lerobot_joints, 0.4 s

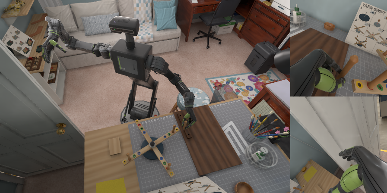R joints 81 86 -20 112 -77 85 -89, 370 -336 1386, 41 77 -49, 84 -52 -13, 96, tips 15 -12 123, 21 106 124, 4 106 125, -13 107 122, -28 104 102. L joints -33 19 58 122 52 -52 55, 306 540 958, 76 -28 -59, -34 -94 2, 3, tips 15 -33 124, 17 -56 126, 7 -44 63, -10 -42 57, -22 -41 51. Torso joints 465. Base. Camera 854 493 1970, -54 -26 -80, -39 92 -3
{"right_j1.pos": 81.4, "right_j2.pos": 86.0, "right_j3.pos": -20.0, "right_j4.pos": 112.1, "right_j5.pos": -77.0, "right_j6.pos": 85.1, "right_j7.pos": -89.2, "right_grip.pos": 100, "right_thumb_x.pos": 14.9, "right_thumb_y.pos": -12.0, "right_thumb_z.pos": 123.1, "right_index_x.pos": 21.1, "right_index_y.pos": 105.6, "right_index_z.pos": 124.2, "right_middle_x.pos": 3.9, "right_middle_y.pos": 106.3, "right_middle_z.pos": 125.3, "right_ring_x.pos": -12.5, "right_ring_y.pos": 106.7, "right_ring_z.pos": 121.6, "right_little_x.pos": -28.1, "right_little_y.pos": 104.4, "right_little_z.pos": 102.2, "left_j1.pos": -32.6, "left_j2.pos": 18.6, "left_j3.pos": 57.5, "left_j4.pos": 122.2, "left_j5.pos": 51.5, "left_j6.pos": -51.5, "left_j7.pos": 55.1, "left_grip.pos": 3, "left_thumb_x.pos": 15.0, "left_thumb_y.pos": -32.6, "left_thumb_z.pos": 124.2, "left_index_x.pos": 16.8, "left_index_y.pos": -56.0, "left_index_z.pos": 125.9, "left_middle_x.pos": 6.5, "left_middle_y.pos": -44.4, "left_middle_z.pos": 63.3, "left_ring_x.pos": -10.1, "left_ring_y.pos": -41.7, "left_ring_z.pos": 56.5, "left_little_x.pos": -21.7, "left_little_y.pos": -41.2, "left_little_z.pos": 51.2, "t1.pos": 464.5, "forward.pos": 0.0, "left.pos": 0.0, "turn_left.pos": 0.0}

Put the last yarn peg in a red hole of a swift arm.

{"right_j1.pos": 81.4, "right_j2.pos": 85.9, "right_j3.pos": -19.9, "right_j4.pos": 112.1, "right_j5.pos": -77.0, "right_j6.pos": 85.2, "right_j7.pos": -89.2, "right_grip.pos": 100, "right_thumb_x.pos": 14.9, "right_thumb_y.pos": -12.0, "right_thumb_z.pos": 123.1, "right_index_x.pos": 21.1, "right_index_y.pos": 105.6, "right_index_z.pos": 124.3, "right_middle_x.pos": 3.9, "right_middle_y.pos": 106.3, "right_middle_z.pos": 125.3, "right_ring_x.pos": -12.6, "right_ring_y.pos": 106.7, "right_ring_z.pos": 121.6, "right_little_x.pos": -28.2, "right_little_y.pos": 104.3, "right_little_z.pos": 102.2, "left_j1.pos": -38.4, "left_j2.pos": 18.5, "left_j3.pos": 54.1, "left_j4.pos": 130.0, "left_j5.pos": 62.0, "left_j6.pos": -52.4, "left_j7.pos": 48.2, "left_grip.pos": 0, "left_thumb_x.pos": 17.5, "left_thumb_y.pos": -47.0, "left_thumb_z.pos": 120.0, "left_index_x.pos": 19.2, "left_index_y.pos": -41.2, "left_index_z.pos": 119.7, "left_middle_x.pos": 6.5, "left_middle_y.pos": -44.6, "left_middle_z.pos": 63.1, "left_ring_x.pos": -10.1, "left_ring_y.pos": -43.7, "left_ring_z.pos": 55.5, "left_little_x.pos": -21.1, "left_little_y.pos": -40.9, "left_little_z.pos": 51.2, "t1.pos": 464.5, "forward.pos": 0.0, "left.pos": 0.1, "turn_left.pos": 0.0}
